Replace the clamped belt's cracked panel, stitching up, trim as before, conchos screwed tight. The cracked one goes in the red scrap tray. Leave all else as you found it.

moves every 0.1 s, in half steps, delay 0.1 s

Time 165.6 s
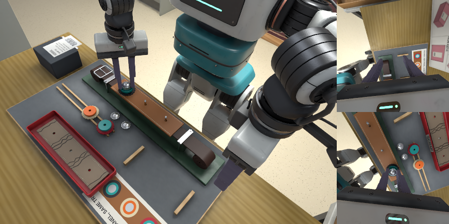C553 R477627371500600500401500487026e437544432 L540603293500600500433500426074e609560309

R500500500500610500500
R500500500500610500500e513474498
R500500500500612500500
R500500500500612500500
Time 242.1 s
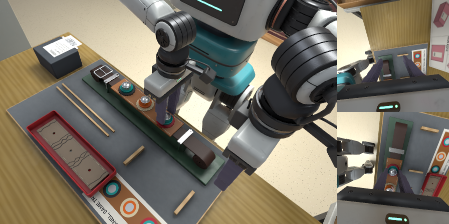C553 R508627342500600500444499417035e462550401 L540603293500600500433500426074e610560309

R498500499500390500500
R500500500500388500500
R502500501500388500500
R500500500500390500500
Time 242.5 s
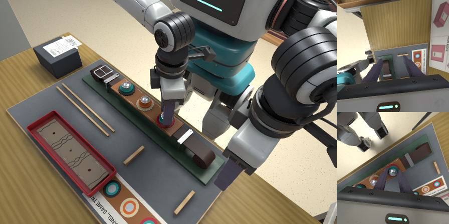C553 R508627342501600500524500403035e461553400 L540603293500600500433500426074e609560309

R500500500500390500500
R500502500500390500500
R500500500500390500500
R500500500500398500500
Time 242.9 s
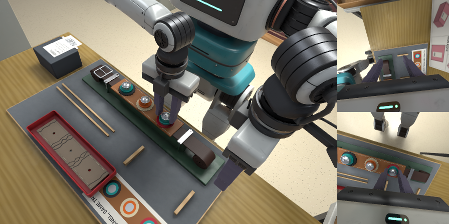C553 R508627342501600500587499452035e460557400 L540603293500600500433500426074e609560309

R500500500500436500500
R500500500500476500500
hold
R500500500500502500484
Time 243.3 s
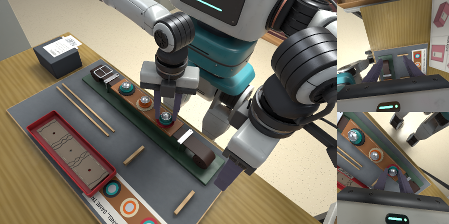C553 R508627342501600500599499489035e460559400 L540603293500600500433500426074e609560309

hold
hold
hold
R500500500500506500500
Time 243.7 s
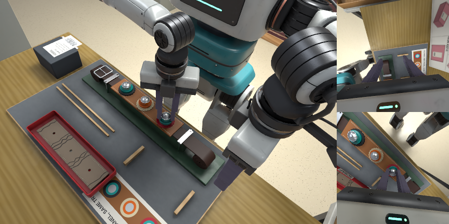C553 R508627342501600500599499488025e460559400 L540603293500600500433500426074e609560309

R500500500499538502500
R500500500499574502500e504484500
R500500500500590500500
R500500500502592501500
